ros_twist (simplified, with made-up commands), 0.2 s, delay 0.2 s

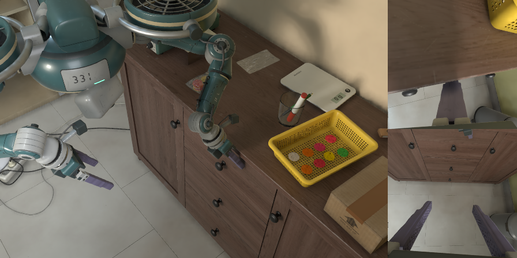R 357 -52 930, -7 53 -85, 98 17 3, 80. L 365 369 745, 25 50 -83, 92 14 36, 0. Camera 1005 -91 1757, -61 28 -74, 42 91 0

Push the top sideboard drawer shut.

right_twist: {linear: {x: 0.000, y: 0.000, z: 0.000}, angular: {x: 0.00, y: 0.00, z: 0.00}}
right_gripper: {position: 0.080}
left_twist: {linear: {x: 0.032, y: -0.113, z: 0.065}, angular: {x: -0.01, y: -0.01, z: 0.00}}
left_gripper: {position: 0.052}
